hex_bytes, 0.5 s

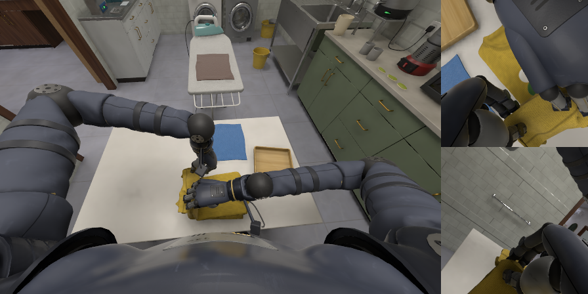R -88 500 99, -58 81 -5, -81 -58 -7, 4, tips 18 41 123, 22 61 126, 4 59 126, -13 53 122, -27 53 109. L -93 498 218, -64 77 -6, -77 -64 -7, 5, tips 18 -40 123, 22 -61 126, 4 -59 126, -12 -52 122, -27 -53 109. Base. Head 0 57. Camera 691, 0 84 54, 100 0 0

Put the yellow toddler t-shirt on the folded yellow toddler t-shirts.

7E065E7BD7D97FA7FFFFF8008008008008008008008008008008008008008008007E065D7897E18017FFFF5800800800800800800800800800800800800800800800800800800800800
